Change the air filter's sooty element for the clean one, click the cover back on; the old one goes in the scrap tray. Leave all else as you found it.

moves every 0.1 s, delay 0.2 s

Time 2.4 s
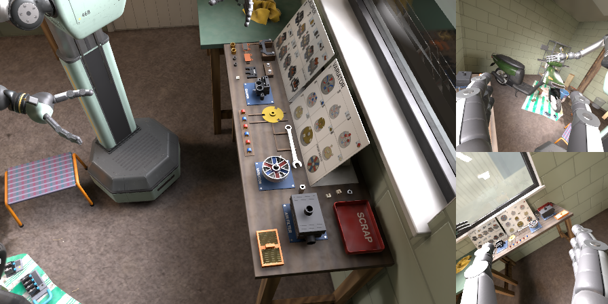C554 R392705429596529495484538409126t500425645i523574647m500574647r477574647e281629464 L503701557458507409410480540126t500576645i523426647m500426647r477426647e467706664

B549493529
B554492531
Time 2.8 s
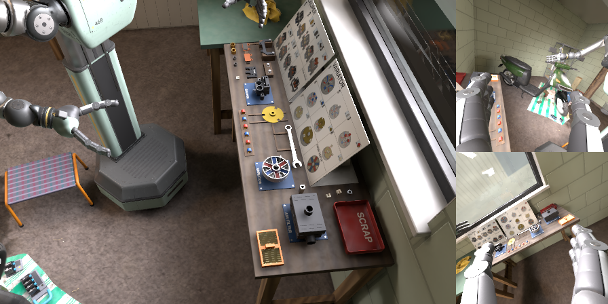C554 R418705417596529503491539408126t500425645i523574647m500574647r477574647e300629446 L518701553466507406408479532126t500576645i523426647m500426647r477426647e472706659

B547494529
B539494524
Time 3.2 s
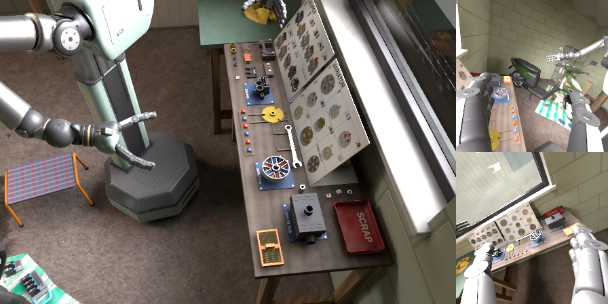C554 R448706406595529512499539408126t500425645i523574647m500574647r477574647e328629424 L535701551475507404405479524126t500576645i523426647m500426647r477426647e479706652

hold
B502496502
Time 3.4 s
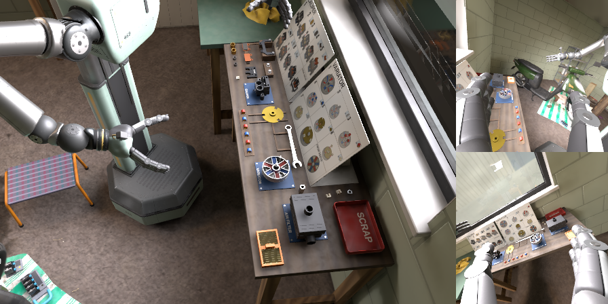C554 R456705404595529514502539408126t500425645i523574647m500574647r477574647e337629418 L539701551477507403405479521126t500576645i523426647m500426647r477426647e481706650

B505489505
B510482508
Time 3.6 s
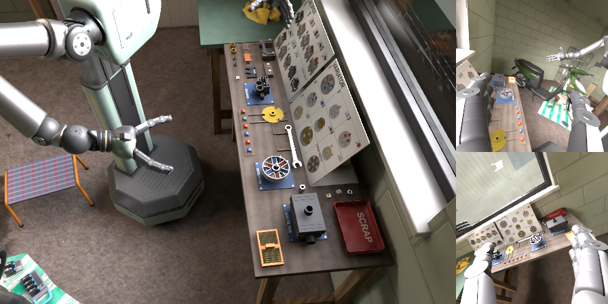C554 R456705404595529514502539408126t500425645i523574647m500574647r477574647e339629417 L540701551477507403404479521126t500576645i523426647m500426647r477426647e481706650

B515475511
B519468514
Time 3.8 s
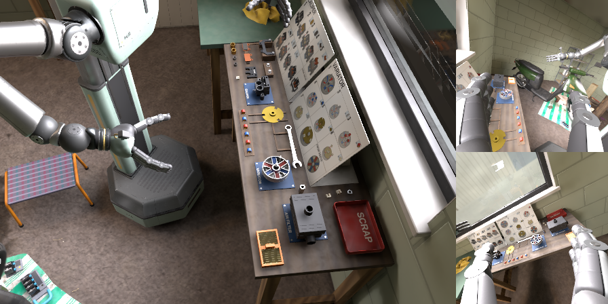C554 R456704403595529515503538407126t500425645i523574647m500574647r477574647e340629414 L538701551478506403404480520126t500576645i523426647m500426647r477426647e480706648

B522463517
B525459520
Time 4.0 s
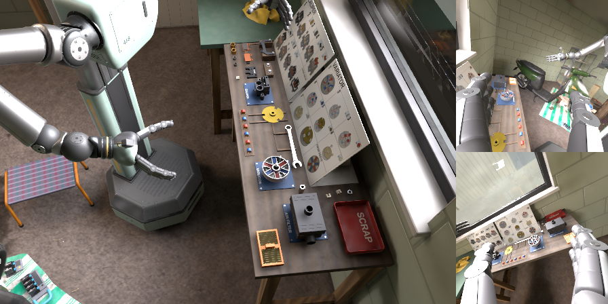C554 R460705396594529517505538408126t500425645i523574647m500574647r477574647e342629407 L539701546480507402404480518126t500576645i523426647m500426647r477426647e479706643

B528454522
B530450524
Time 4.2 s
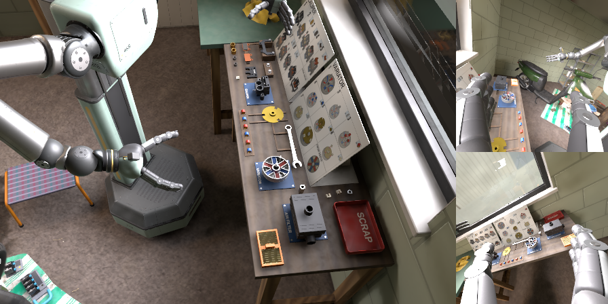C554 R464705387594529519507539408126t500425645i523574647m500574647r477574647e346629396 L539701539483507402403479516126t500576645i523426647m500426647r477426647e477706636

B532447525
B534444527
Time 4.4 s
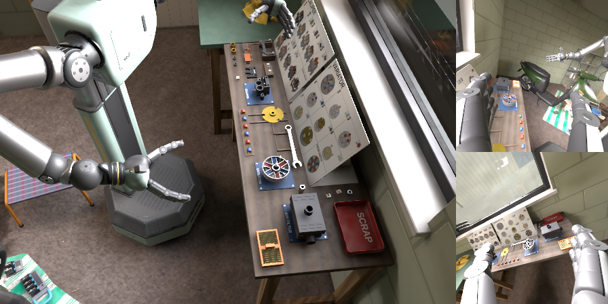C554 R470705379593529523510538408126t500425645i523574647m500574647r477574647e351629383 L539701533486507401403480512126t500576645i523426647m500426647r477426647e474706627

B535441528
B536441528
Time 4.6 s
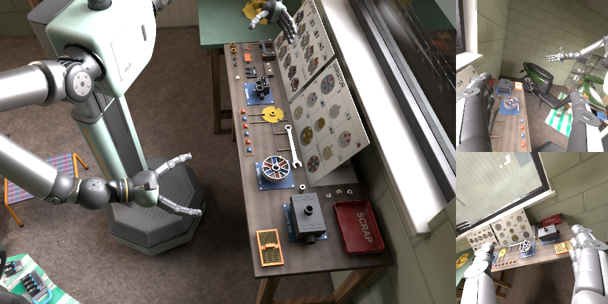C554 R477705367592529526514538409126t500425645i523574647m500574647r477574647e358629368 L540701524490507401402479508126t500576645i523426647m500426647r477426647e471706617

B536440528
B535441528
